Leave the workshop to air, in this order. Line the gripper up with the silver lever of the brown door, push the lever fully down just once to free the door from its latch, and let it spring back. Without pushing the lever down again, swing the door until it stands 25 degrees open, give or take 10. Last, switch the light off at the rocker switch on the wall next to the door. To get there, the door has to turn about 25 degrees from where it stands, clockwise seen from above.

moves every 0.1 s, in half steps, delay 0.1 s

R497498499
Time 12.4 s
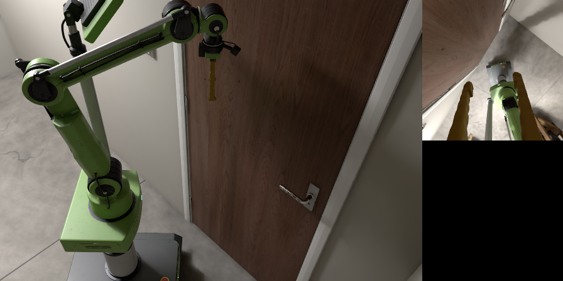C546 R504704514500600500499500400096e368679492

R502502499502502499500
R507512496506502499500
R517528489512506496500
R530544480518510495500
R542560472524514495500
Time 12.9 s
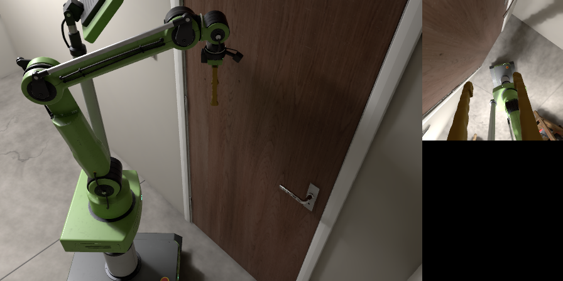C546 R508710512502600508494509401096e367679494

R553572467528516493500
R556576465529518490500
R555576463530518489500
R554574461530516489500
R554574461529516487500
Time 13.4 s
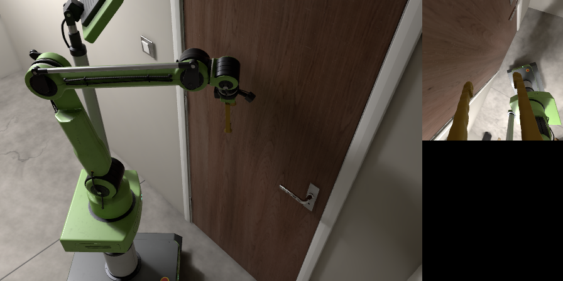C546 R522729503511594533482534408096e370678498

R553574462529518487500
R550572461529518487500
R551572459529516486500
R551570459529516486500
R549568460530516485500
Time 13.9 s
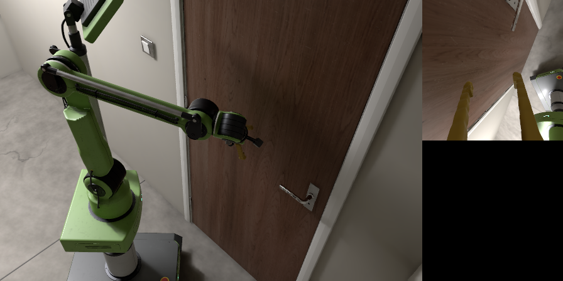C546 R539752491531576557474564428096e383676500

R549568460530516485500
R546568459528516484500
R545566457528516484500
R545566455528516484500
R544566453528516484500
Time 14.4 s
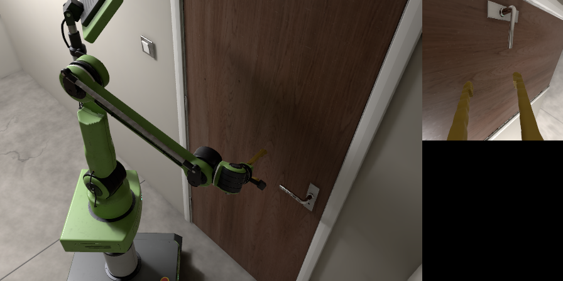C546 R553771480550551570477586453096e404677491

R542564454528516484500
R542562454528514484500
R540560455528514484500
R535558458526514485500
R528550463521512489500
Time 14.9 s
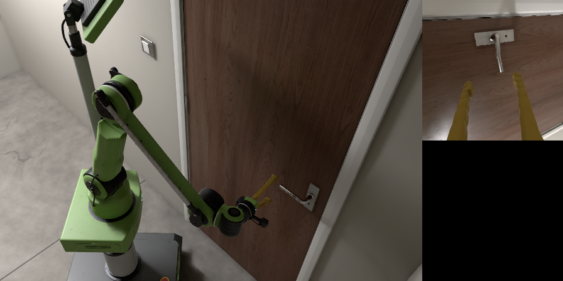C546 R564788468566522572488597481096e431684473

R523538470518508491500
R514526479512506492500
R508516485507504496500
R504506494504502498500
hold
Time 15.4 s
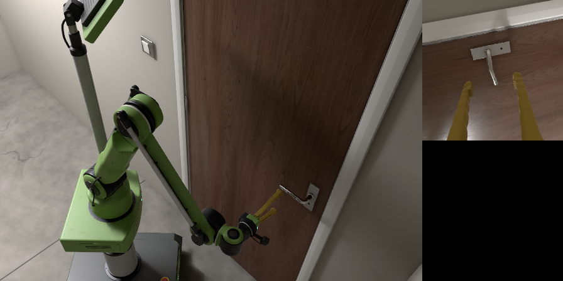C546 R569796462571510570493599493096e443691464

hold
R497498499
hold
hold
hold
R496494500
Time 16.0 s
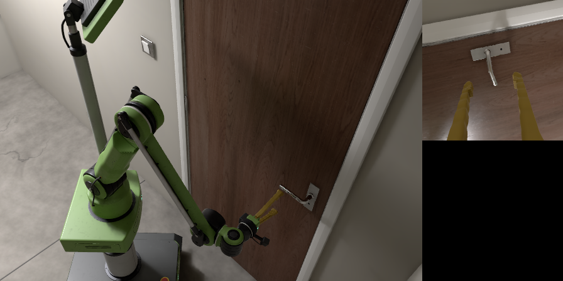C546 R569796462571510570493599493096e443691464

hold
hold
hold
R503498505500500500460
R511498512500500500460
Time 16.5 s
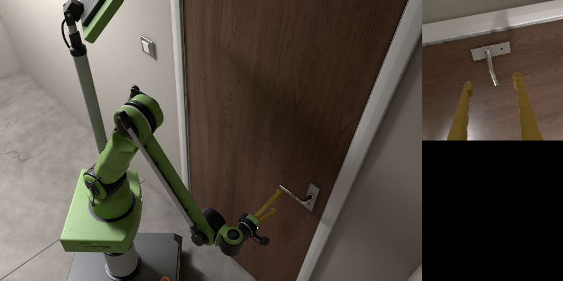C546 R569795463571510570493599493096e443691464

R522498525500500500460
R529500535500500500460
R536502540500500500460
R539502541500500500460
R535502538500500500460
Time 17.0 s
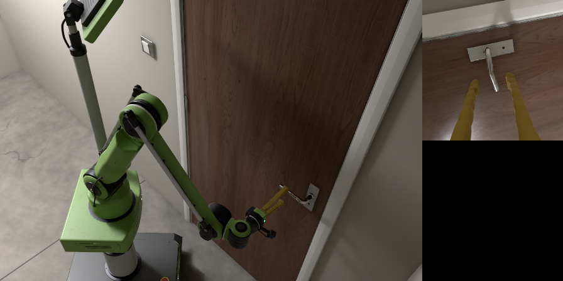C546 R578796472570511570493599493056e447692468

R527502531500500500460
R519500520500502500460
R511498512500502500462
R503498505
R500500500499500498500
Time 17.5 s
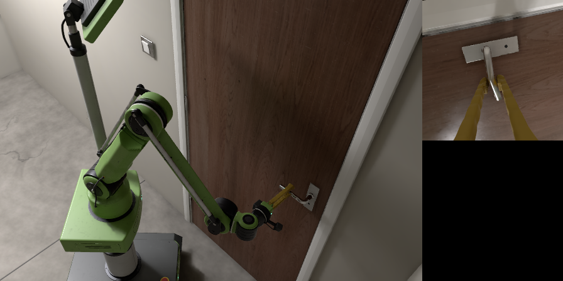C546 R583797477571511570492599493014e450693470

R500500500496500496500
R500506500491500491500
R499514498485500483500
R501522497478500478500
R503526496477500476500
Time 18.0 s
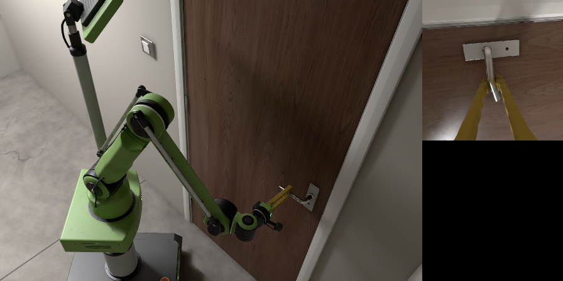C546 R583800477572510569505598480012e451694469

R504528494477500476500
R507530492477500476500
R508528489476500479500
R510528488476500479500
R511526486478500478500
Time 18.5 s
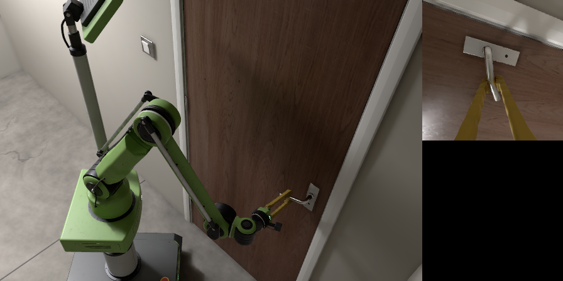C546 R585806476574509566529585456012e457698466

R512524485479502481500
R512520485483502484500
R512516487490500489500
R508510489496500496500
R508510489
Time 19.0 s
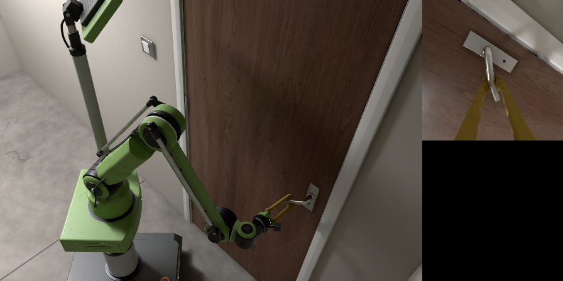C546 R586809474576507565541572444012e460701464

hold
R508510489501500502500
hold
hold
R504510487504502503500
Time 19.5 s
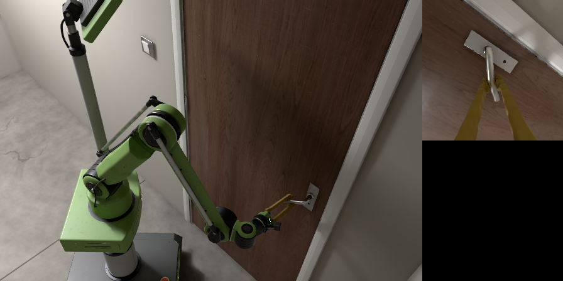C546 R586809474575507565542571443012e460701464

R498510483
R487508475504504504500
R478508469507506505500
R472506467509508509500
R472502471513508512500
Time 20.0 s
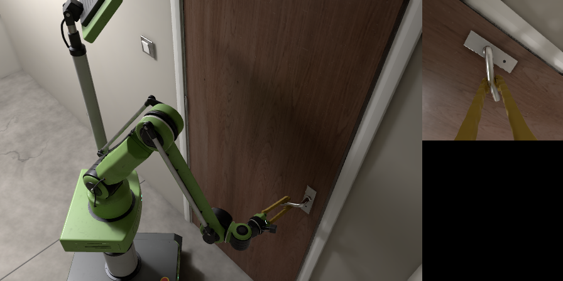C546 R581809470578507562538573443012e457699463

R475494481521506519500
R478488491528504524500
R483482497531502527500
R487480502531500527500
R489478501531500527500
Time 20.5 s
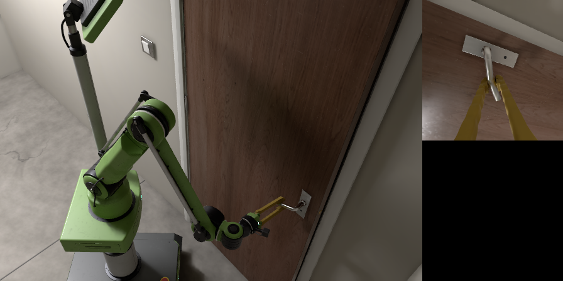C546 R575805469579509561521589460013e450695465

R489478501531500527500
R490478498530500523500
R490480498526500520500
R491484496522502518500
R487486493519502515500
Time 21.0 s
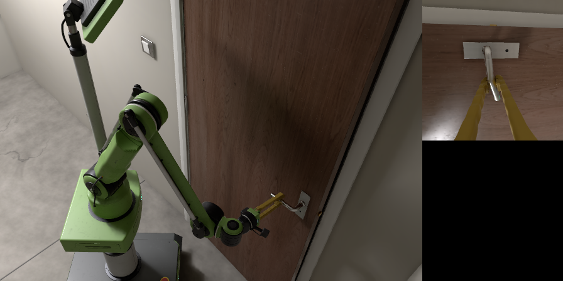C546 R573799469577511563502598481012e445691468

R483490488515504512500
R479492486512504510500
R470494480510506506500
R462496474509508504500
R449498465506510504500
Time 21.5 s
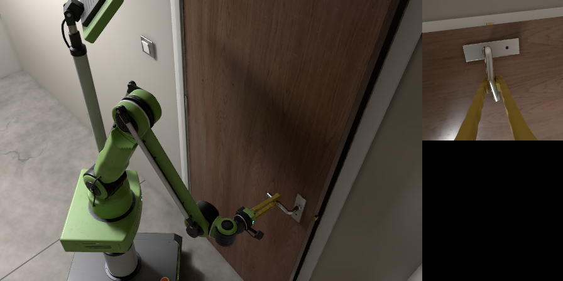C546 R568797466579511561495599489012e441689468

R438500462504512503500
R429500457504514503500
R422500456504516503500
R420500457504516503500
R419500460503516501500
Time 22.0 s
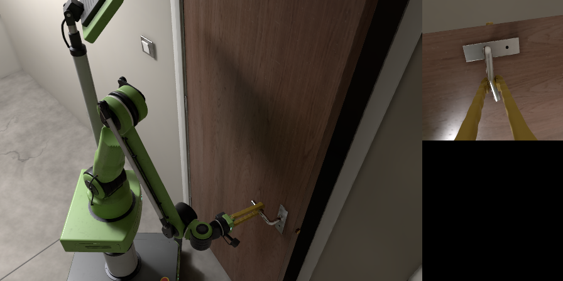C546 R548797454587511549493599490012e428684468

R421500464503516501500
R422500465503516501500
R429500471504514500500
R438500475504512500500
R453500481504510503500
